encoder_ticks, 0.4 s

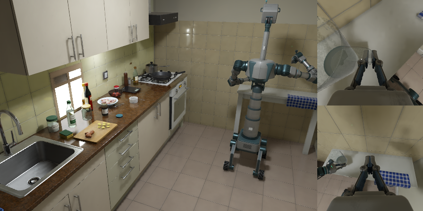R joints 51 65 -20 127 -120 77 35, 524 -310 1195, 83 18 -53, 20 -98 -1, 0. L joints 38 17 -53 89 -153 52 10, 589 -25 835, 59 -46 -66, -66 -75 -7, 8. Torso joints 384. Base. Camera -2768 -127 1892, 83 39 -40, 43 -90 0
2623,2782,1816,3498,678,2930,2445,0,2480,2239,1449,3063,302,2639,2167,8,384,0,0,2048

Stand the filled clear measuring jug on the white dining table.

2623,2782,1817,3498,678,2930,2445,0,2480,2240,1449,3063,307,2639,2166,28,384,0,0,2048
